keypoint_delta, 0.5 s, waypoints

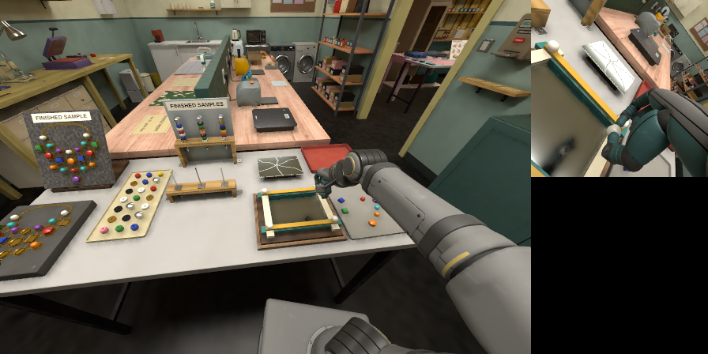R 169 411 378, 0 100 0, -15 0 99, 5, tips 15 25 91, 15 49 92, 6 38 54. Base. Head 8 42. Camera 527, 0 68 74, 100 0 0

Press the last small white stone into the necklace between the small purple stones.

R499499500500500506501500495t500503498i501495497m500500500 B505616600
